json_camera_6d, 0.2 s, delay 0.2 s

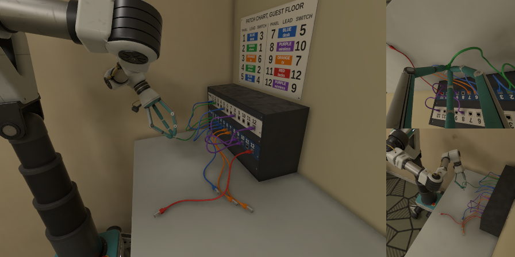R -80 21 752, 55 83 13, 59 -49 64, 6, tips 0 -20 198, 7 0 201, -1 -1 199. Base. Camera 1262, -6 -92 -40
{"arm": {"position": [-0.080, 0.021, 0.752], "rotation": [-0.597, 0.274, 0.754, 0.586, -0.493, 0.643], "gripper": 0.006, "thumb": [0.000, -0.020, 0.198], "index": [0.007, 0.000, 0.201], "middle": [-0.001, -0.001, 0.199]}, "base": [0.000, 0.000, 0.000]}

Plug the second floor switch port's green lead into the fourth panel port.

{"arm": {"position": [-0.072, 0.057, 0.736], "rotation": [-0.372, 0.183, 0.910, 0.820, -0.396, 0.414], "gripper": 0.019, "thumb": [0.000, -0.009, 0.195], "index": [-0.017, -0.010, 0.190], "middle": [0.016, -0.010, 0.190]}, "base": [0.000, 0.000, 0.000]}
